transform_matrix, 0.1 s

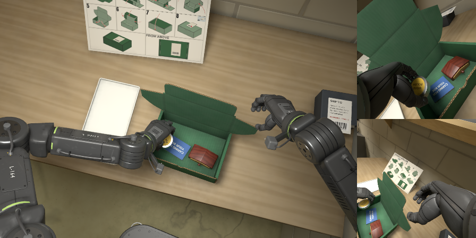R 531 -108 1201, -10 32 -94, 89 46 6, 30, tips 13 18 104, 17 61 105, 3 61 105, -11 61 102, -23 63 92. L 459 111 947, 6 -5 -100, -97 22 -7, 46, tips 12 -10 105, 18 -69 105, 3 -68 105, -10 -62 102, -23 -64 91. Base. Camera 194 -38 2043, 30 12 -95, 37 -93 0
right matrix: -0.453 0.886 -0.098 0.531 0.829 0.459 0.318 -0.108 0.327 0.063 -0.943 1.201; gripper: 0.030; thumb: 0.013 0.018 0.104; index: 0.017 0.061 0.105; middle: 0.003 0.061 0.105; ring: -0.011 0.061 0.102; little: -0.023 0.063 0.092
left matrix: -0.223 -0.973 0.058 0.459 -0.974 0.220 -0.051 0.111 0.037 -0.068 -0.997 0.947; gripper: 0.046; thumb: 0.012 -0.010 0.105; index: 0.018 -0.069 0.105; middle: 0.003 -0.068 0.105; ring: -0.010 -0.062 0.102; little: -0.023 -0.064 0.091
base: 0.000 0.000 0.000

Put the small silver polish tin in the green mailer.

right matrix: -0.453 0.886 -0.099 0.531 0.829 0.459 0.319 -0.109 0.328 0.063 -0.942 1.201; thumb: 0.013 0.018 0.105; index: 0.017 0.060 0.105
left matrix: -0.167 -0.986 0.002 0.475 -0.986 0.167 0.000 0.084 0.000 -0.002 -1.000 0.907; gripper: 0.031; thumb: 0.013 -0.027 0.103; index: 0.017 -0.058 0.104; middle: 0.003 -0.063 0.105
